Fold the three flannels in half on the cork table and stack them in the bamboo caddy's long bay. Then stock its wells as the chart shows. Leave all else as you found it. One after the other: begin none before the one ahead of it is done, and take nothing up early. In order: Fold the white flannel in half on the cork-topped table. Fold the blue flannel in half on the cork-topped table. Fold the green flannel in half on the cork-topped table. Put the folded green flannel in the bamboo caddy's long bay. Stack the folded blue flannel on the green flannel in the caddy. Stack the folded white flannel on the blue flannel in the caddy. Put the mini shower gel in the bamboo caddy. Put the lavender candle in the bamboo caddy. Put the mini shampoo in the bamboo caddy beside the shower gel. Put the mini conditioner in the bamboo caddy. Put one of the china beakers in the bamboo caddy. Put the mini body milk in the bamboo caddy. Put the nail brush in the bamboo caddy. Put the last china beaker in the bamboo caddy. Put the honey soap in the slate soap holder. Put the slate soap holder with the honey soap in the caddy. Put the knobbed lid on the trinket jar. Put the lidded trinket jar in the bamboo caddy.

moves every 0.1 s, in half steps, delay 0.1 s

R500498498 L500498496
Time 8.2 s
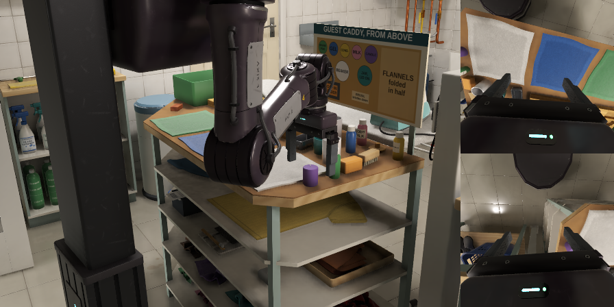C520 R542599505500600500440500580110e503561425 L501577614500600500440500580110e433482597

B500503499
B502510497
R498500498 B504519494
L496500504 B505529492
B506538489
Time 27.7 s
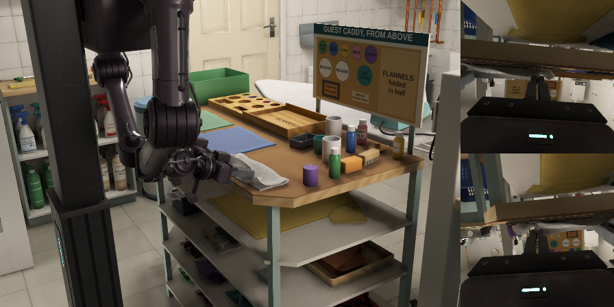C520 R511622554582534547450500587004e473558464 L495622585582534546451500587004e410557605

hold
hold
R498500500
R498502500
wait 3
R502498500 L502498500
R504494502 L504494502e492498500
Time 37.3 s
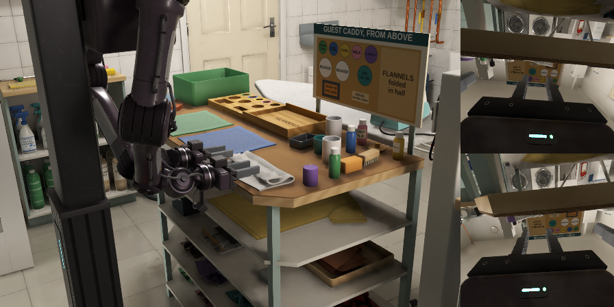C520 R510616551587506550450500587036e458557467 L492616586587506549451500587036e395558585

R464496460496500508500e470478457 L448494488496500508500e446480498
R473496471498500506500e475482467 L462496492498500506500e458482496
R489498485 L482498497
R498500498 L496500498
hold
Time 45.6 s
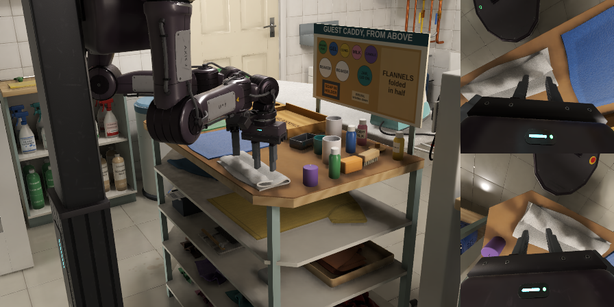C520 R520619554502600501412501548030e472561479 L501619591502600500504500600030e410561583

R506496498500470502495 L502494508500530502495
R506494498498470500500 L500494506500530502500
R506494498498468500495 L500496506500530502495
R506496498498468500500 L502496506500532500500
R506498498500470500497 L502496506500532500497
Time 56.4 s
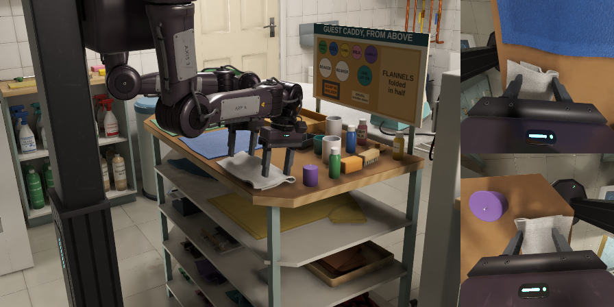C520 R527624555485599491414483451060e475561492 L503625597486599491586517549061e424561580

R502500500 L502504502
R504498500 L506502504
R504498502 L510500504
R504500504 L510500504
R506500504 L510500506
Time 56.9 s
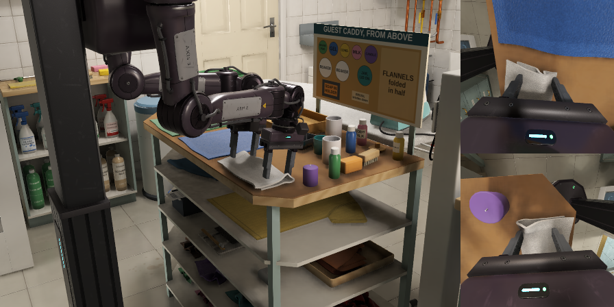C520 R527626555484598491415482451060e476561493 L506626598485598491586518548060e427561581

R506498502 L510498506
R504498502 L510498504
R502498502 L508498504
R502498502 L508498504
R502500500 L506498502
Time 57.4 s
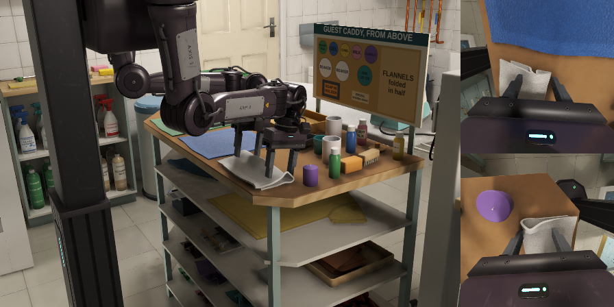C520 R529625556485598491415482451060e477561494 L508626600485598491586518548061e430560582

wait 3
L498500500
hold
R498498498
hold
hold
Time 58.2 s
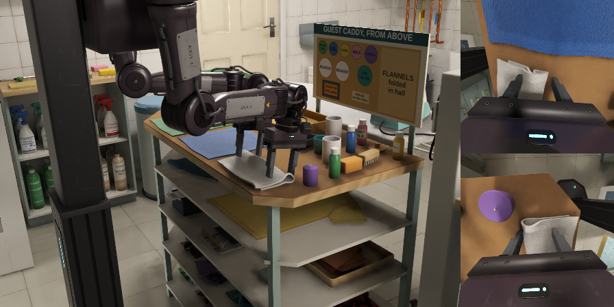C520 R529625556485598491415482451060e477561494 L509626600485598491586518548061e431560582

hold
R498496498 L498496498
R498492500500500498500 L498492498
R498484500 L496486498
R498478500502500496500 L494482500
R500472500504502494500 L492482498
R500470500504506494500 L490482496
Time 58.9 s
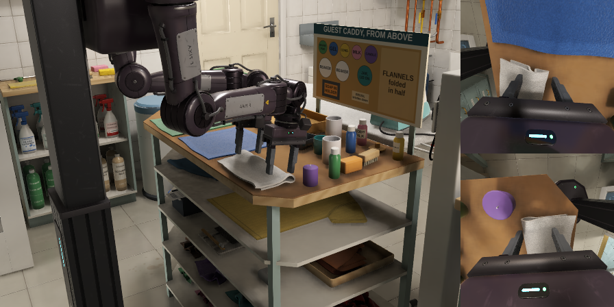C520 R529622556486599492414484451060e476561493 L509623600485598491586518548061e430560581

R500468502504510490500 L486486493
R498468504505514488500 L482492489
R496468504507518488500 L479498487
R496472502507518488500 L480500489
R496482502504512490500 L484504491
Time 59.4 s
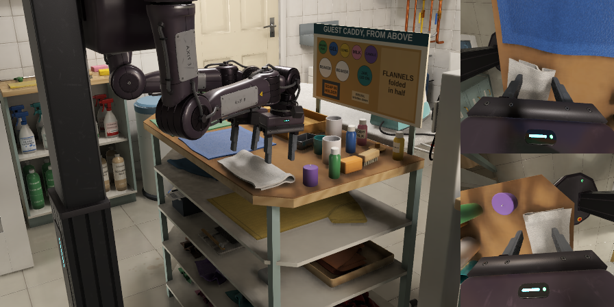C520 R529614557495600497408494461060e475561488 L505621598485598491586518549061e426561579

R498488500502506494500 L490508496
R500494500 L496512498
R500498500500502500500 L498512500
L498512500
L498512500
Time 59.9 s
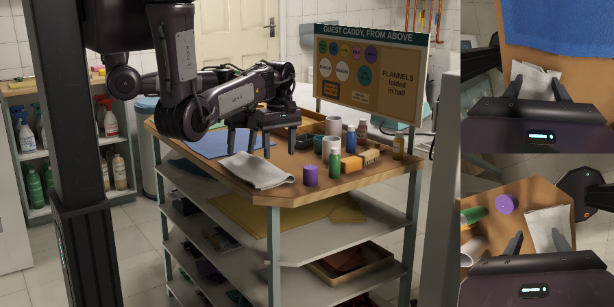C520 R529611557500600500406499467060e475561485 L503623597485598491586518548061e424561579

L498510498
L498510498
L498508500
L498506502
L500504504
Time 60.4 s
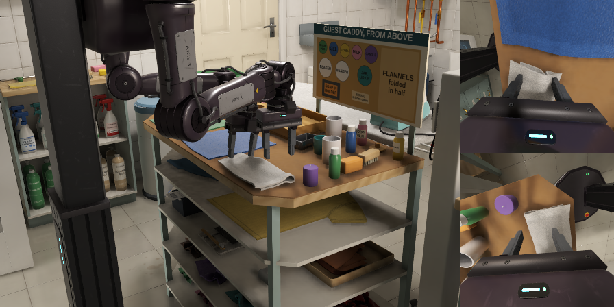C520 R529611557500600500406499467060e475561485 L503626597485598491586517548060e425561580

L504504504
L508504506
L510502506
L508502506
L508502506
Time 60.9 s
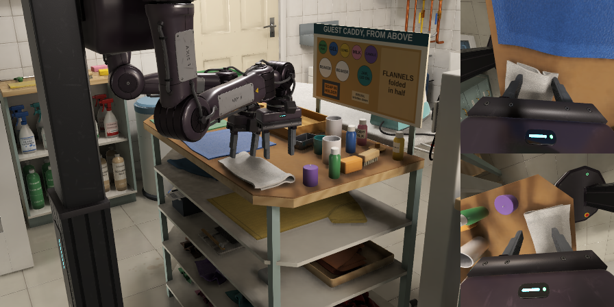C520 R529611557500600500406499467060e475561486 L505626598485598491586518548060e427561581

L510500506
L510500504
L508500504
L506498504
L504498502500500500497
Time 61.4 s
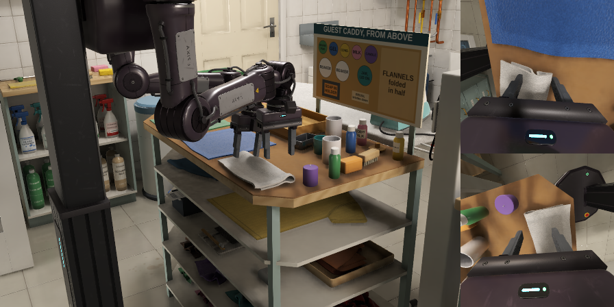C520 R529611557499600500406499467060e475561485 L508626600485598491586518548061e429561582

L502498500
hold
hold
hold
hold
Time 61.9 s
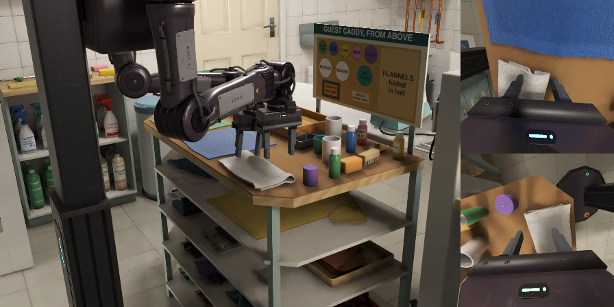C520 R529611557499600500406499467060e475561485 L508626600484598491586518548058e430560582

hold
hold
L498498498500500500503
L496498498
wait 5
R502498500500498500500 L500494500502500498500
R506498502500494500495 L502490500502500496494
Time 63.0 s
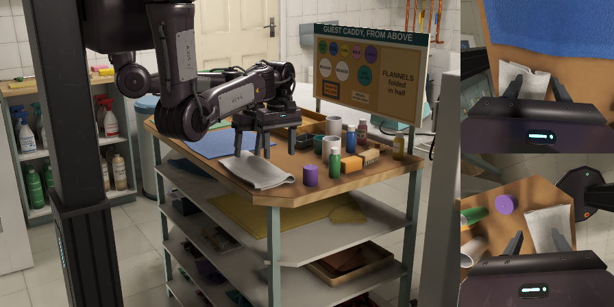C520 R529611557499600500406499467060e475561486 L508626600485598491586518549061e430560582

R512496509500488498500 L506482500502500496500
R517494513500484498490 L510474502504500494489
R525494515500484500500 L518468505504500492500
R531496517500484500485 L522466509504500490495
R537498522500488500500 L533468515504500490500
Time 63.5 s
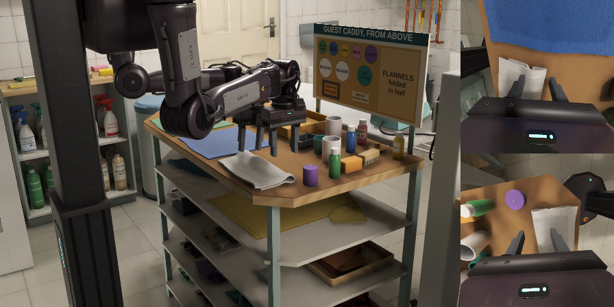C520 R535610561500600499411500455045e479561491 L512620601490599494586511549045e430561582

R543500524500494500494 L541474520504500492495
R549500526500496500500 L551478524504500494500
R551502528500498500495 L553480526504500494494
R545502526 L549482524504500494500
R537500522 L541484520502500494500
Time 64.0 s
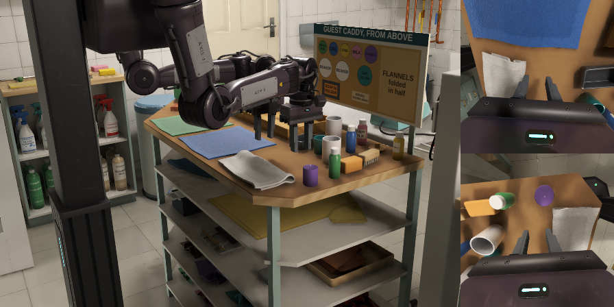C520 R546611567499600499413499450034e487559500 L523614607496600498587504549034e437559586

R523498515 L527486513502500496500
R514498507 L516492507502500496500
L506496502
hold
L498498500
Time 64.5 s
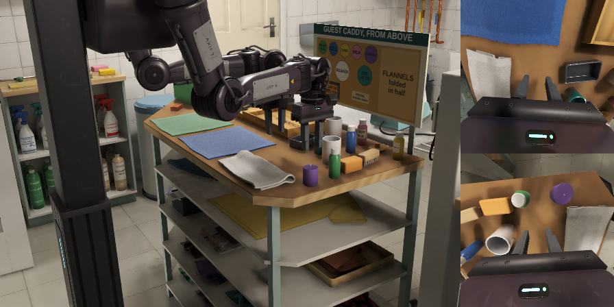C520 R553611571500600499413499450034e492557504 L531611610500600500587500549034e443557589

R500500500
hold
hold
hold
B500505500
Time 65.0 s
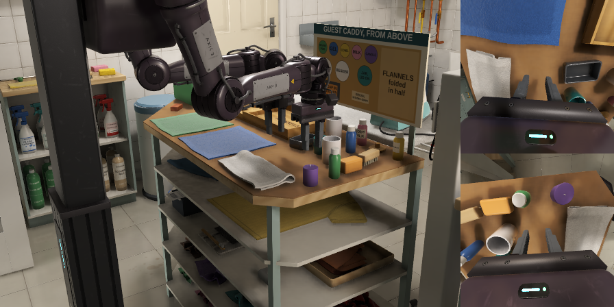C520 R553611571500600499413499450034e492557505 L531611610500600500587500549034e443557589

B500515500
B500525500
B500535500
B500543501
B500550501
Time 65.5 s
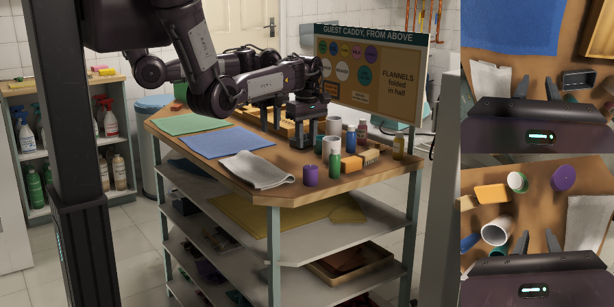C520 R549611579499600500413499450034e487557513 L526611618500600500587500549034e438557598

B500554500
B501557500
R498498496 B501559500
B500559500
B500557500
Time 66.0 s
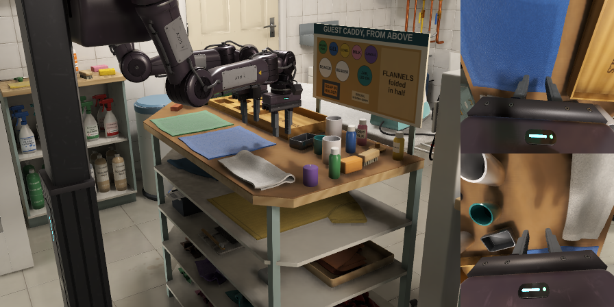C520 R532611609500600499413499450034e469557545 L510611648500600500587500549034e420557630

B500553501
B500547501
B500540500
B501532500
B500522500
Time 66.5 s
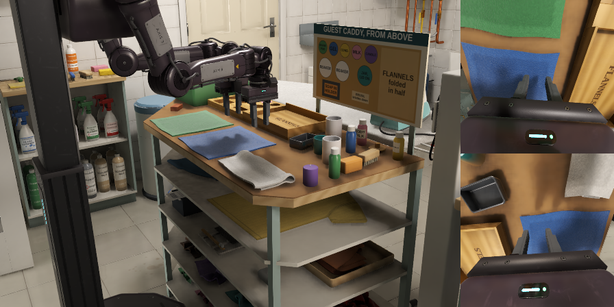C520 R519611631500600499413499450034e458557564 L497612670500600499587500549034e409557648

B500512500
hold
hold
hold
hold
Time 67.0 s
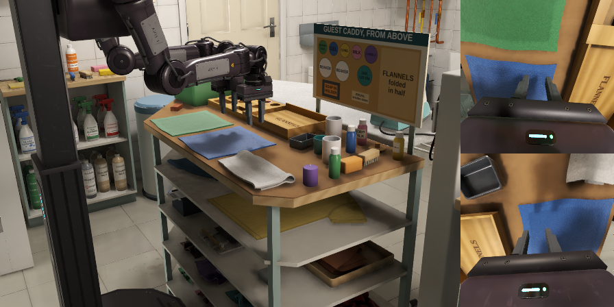C520 R516611636500600499413499450034e455557569 L494611675500600500587500549034e406557654

hold
R498502502 L498502502
R502506498 L502506500
R506514496 L510514498
R510522494 L516522499
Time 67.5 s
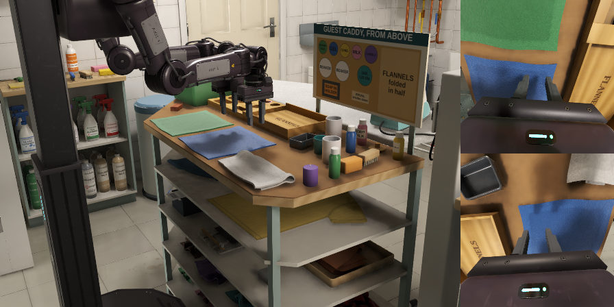C520 R517612636500600499413499450034e456556570 L495613675500600500587500549034e407557655

R514528495 L518526499
R516530497502502500500 L518530499
R514530497 L518530501
R510528496 L516528501
R506524498500500498500 L510524498
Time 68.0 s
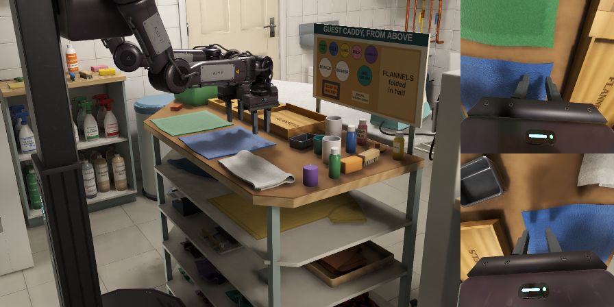C520 R521620635499600500413499451034e458556571 L500620676500600500587500549034e412555657

R502520498 L504520498
R500518498 L500518498
R500516498 L498516498
R498514498 L498514500
R498510500 L498512500
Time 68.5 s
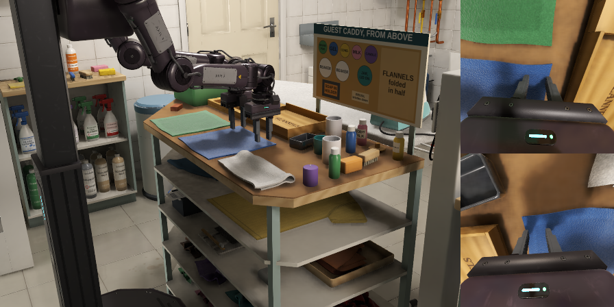C520 R522626635500600500413500451034e459555571 L502626675500600500587500549034e414553658

R498508500 L500506500
L498504500
R498504500
hold
hold
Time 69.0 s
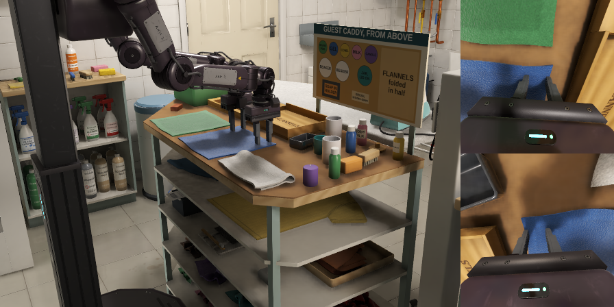C520 R522628635500600500413500451034e460554572 L502628675500600500587500549034e415553658

R498502500500500500495 L498504500500502500495
hold
hold
hold
hold
hold
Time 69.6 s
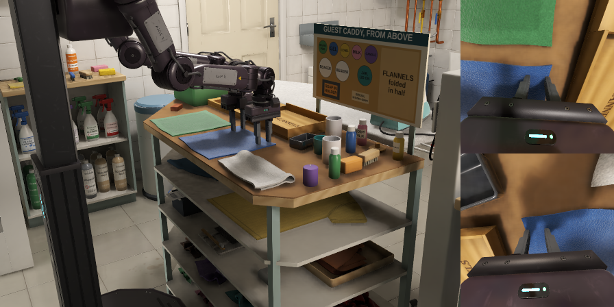C520 R522628635500600500413500451030e460555572 L502628676500600500587500549029e415553659

R498504498500500500495 L498504498500500500495
R496504498 L496504498
R494502498500500500496 L494504498500500500495
R492502496 L492504496
R492504496500500500495 L490504496500500500495
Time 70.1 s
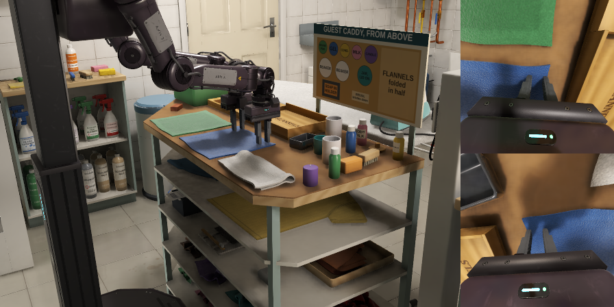C520 R522628635500600500413500451022e460555572 L502628675500600500587500549021e415553659

R490504496 L490504496
R490502494500500500494 L490504496500500500496
R490504494 L488504493
R490504494500500502495 L488506493500500502494
R490504494 L488506493
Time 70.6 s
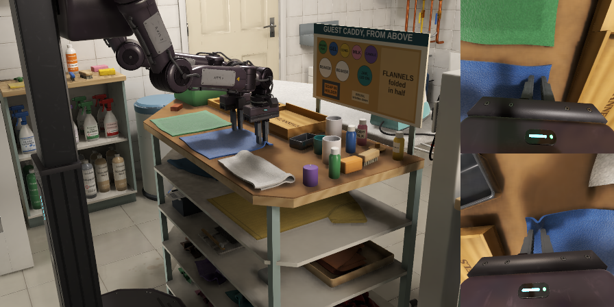C520 R521628635501600500413501451011e459555571 L501628675501600500587499549008e413554658

R490506494500500502495 L490504496500500500495
R490506492498500502495 L488504493
R486506491 L488504495
R486508491 L488504495
hold
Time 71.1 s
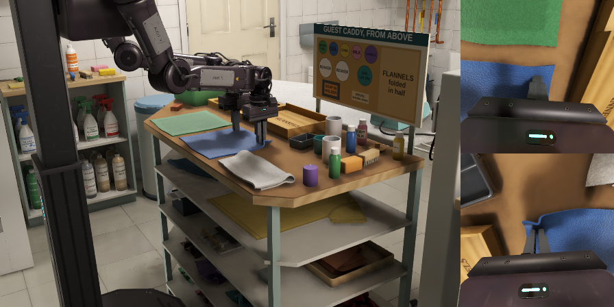C520 R520627634501600500413501451006e457556570 L500628674501600500587499549000e411555658

L490504496
hold
R490508492
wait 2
R492508492 L492502496
L494500498
R494506494 L496494498
R496504494 L498490500498500502522
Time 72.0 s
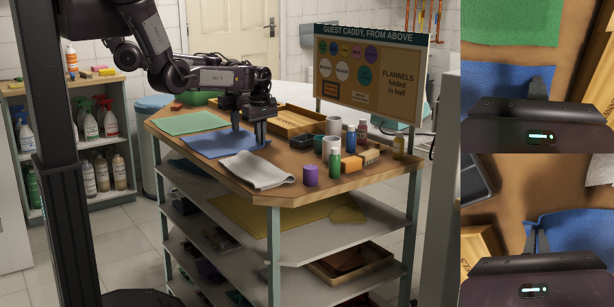C520 R520627634501600500413501451006e457556569 L499628674501600500587499549000e411555657

R496504494 L500488500
R496504496 L502488500500500500540
L502492500502500500540
L502496500500500500540
R496504494500500500490 L500500500500500500529
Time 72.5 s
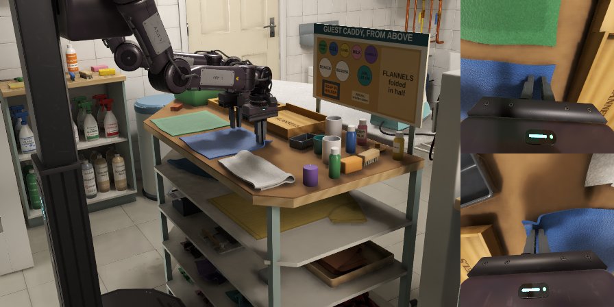C520 R520627634500600500413500451005e458556570 L500625674500600500587500549022e412554657

L500500500
hold
L498502500
L498506500
L498506498
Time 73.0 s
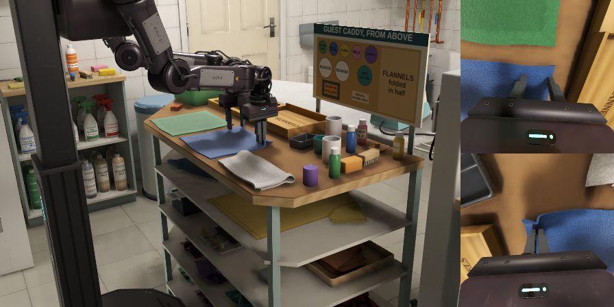C520 R520627635501600501413501451004e458556570 L500626675500600500587500549043e413554658

L498506498
L498508498
hold
L498502498
hold
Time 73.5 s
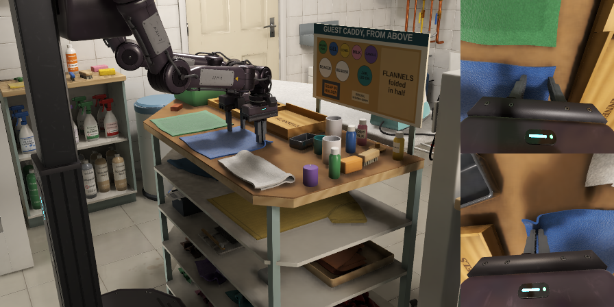C520 R520627634501600501413501451004e458556570 L500628675500600500587500549043e413554658

hold
L498502498500500500495
hold
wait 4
L498502498500500500495
hold
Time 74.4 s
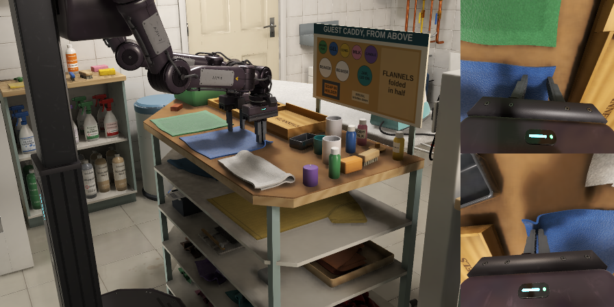C520 R520627634501600501413501451004e458556570 L500628675500600500587500549035e413554658

L496502498500500500495
L494502496
L494502496500500500495
L494502496
L494502496500500500496
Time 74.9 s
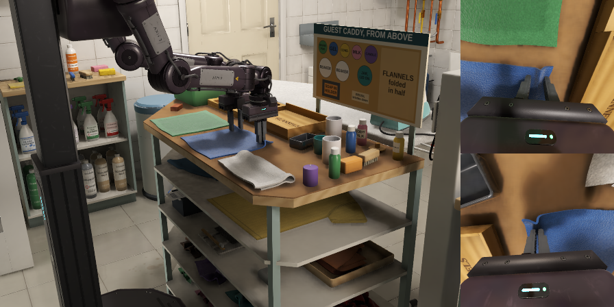C520 R520627634501600501413501451004e458556570 L500628674500600500587500549026e412554658

L494502496
L494502496500500500495
L492502496
L492502496500500500495
hold
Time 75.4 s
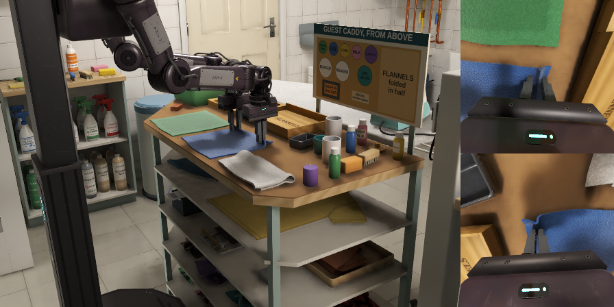C520 R520627634501600501413501451004e458556570 L499628674500600500587500549013e411555657

L494502496500500500495
L492502496
L492502496
L492502496
L492502496500500502495
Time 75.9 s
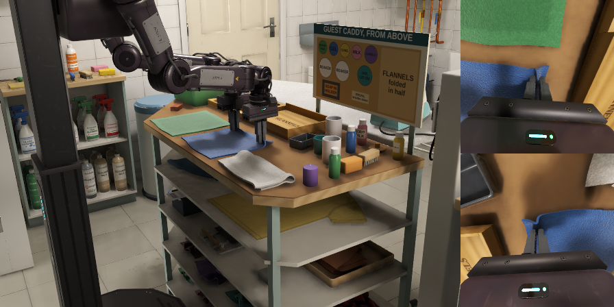C520 R520627634501600501413501451004e458556570 L498628674501600500587499549007e410555657

L492502496
L492502496
hold
hold
hold
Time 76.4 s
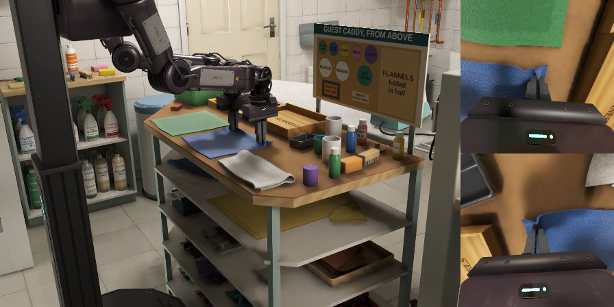C520 R520627634501600501413501451004e458556570 L498628673501600500587499549004e410555657

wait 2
R494498494 L492496496500500500500
R492492492500502500500 L492490494500500498500
R490488492502502498500 L492484494502500496500
R490486492502500496500 L490482496502500496500
R488482491502500494500 L490480496504500494500
R488480493504500492500 L490480496504500492500
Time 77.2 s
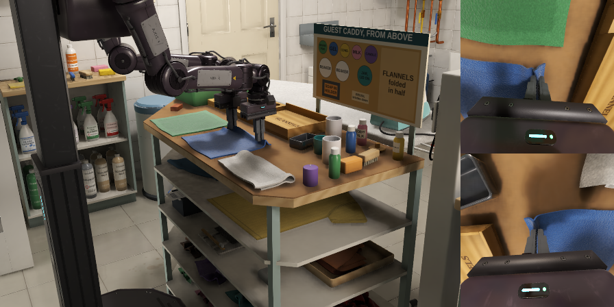C520 R519624633503600502413503451003e454558566 L496624672503600501587497549004e405557656

R486480493504500490500 L488480495504500492500
R486478491504500490500 L486478493504500490500
R484478489506500490500 L486478491507500488500
R480478489507500488500 L484478491507500488500
R478480489507500488500 L482478489507500488500
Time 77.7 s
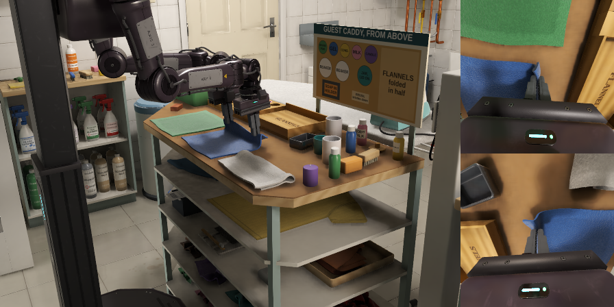C520 R516619631511599506413512451003e450560559 L494619671511599506586487549004e398559656

R479480487507500486500 L480480489509500486500
R477482485509500486500 L479482487509500486500
R473482485509500484500 L477482487509500484500
R471484485509500482500 L477484487509500482500
R471488483511500482500 L475488487511500482500
